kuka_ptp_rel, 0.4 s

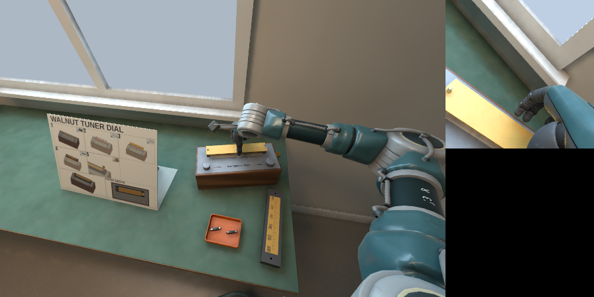R joints 75 57 -81 112 47 -74 69, 564 -194 953, -1 0 -100, 99 -16 -1, 56, tips 15 12 124, 23 82 125, 6 83 125, -10 40 65, -22 39 59. Torso joints 710. Base. Camera 131 -24 1431, 66 -17 -73, -26 -97 0

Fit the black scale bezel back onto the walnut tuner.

PTP_REL {A1 0.37, A2 11.04, A3 2.08, A4 10.39, A5 7.36, A6 6.47, A7 -13.38}
GRIP(65.9)
SET_thumb({thumb_x 0.0, thumb_y -1.5, thumb_z 0.0})
SET_index({index_x 0.0, index_y 1.0, index_z 0.0})
SET_middle({middle_x 0.0, middle_y 1.0, middle_z 0.0})
